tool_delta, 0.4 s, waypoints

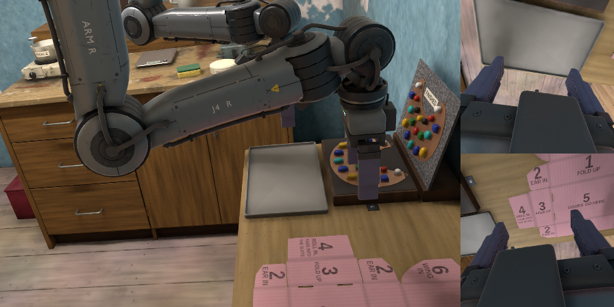R 157 408 630, 0 100 0, -7 0 -100, 94. L 71 433 954, 0 100 0, -7 0 -100, 94. Base. Camera 609, -6 48 88, 99 13 0

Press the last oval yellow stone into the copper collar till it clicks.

done
